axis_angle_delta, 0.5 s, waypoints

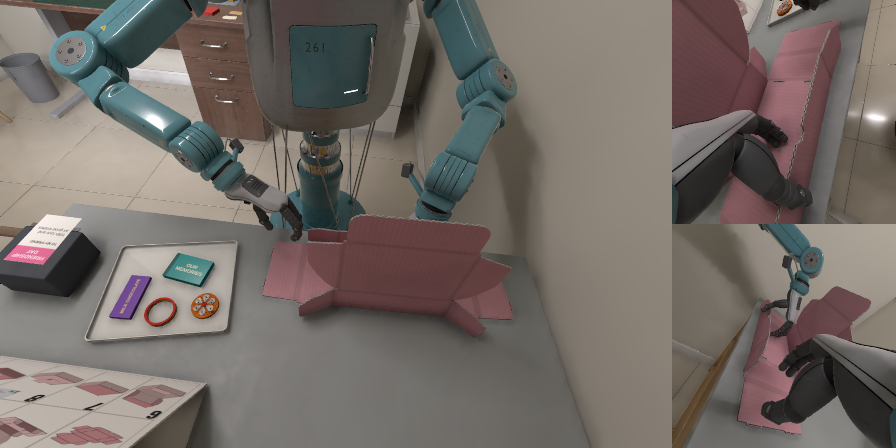R 472 -168 820, 13 18 -97, 58 79 22, 52, tips 15 14 124, 21 80 126, 4 81 125. L 552 90 774, -22 29 -93, -58 73 37, 77, tips 15 -1 124, 22 -91 126, 3 -94 125. Base. Camera 886 -166 1333, -61 17 -77, 21 98 5

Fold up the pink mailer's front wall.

right position: 8.2 -4.5 -4.8; rotation: 0.82 -0.57 0.01 6.9; gripper: 5.2; thumb: 0.0 0.0 0.0; index: 0.0 0.1 0.0; middle: 0.0 0.0 0.0
left position: -0.6 0.2 -1.3; rotation: 0.66 0.72 -0.19 2.5; gripper: 8.3; thumb: 0.0 0.0 -0.1; index: 0.2 -1.2 -0.3; middle: 0.0 -0.2 0.0
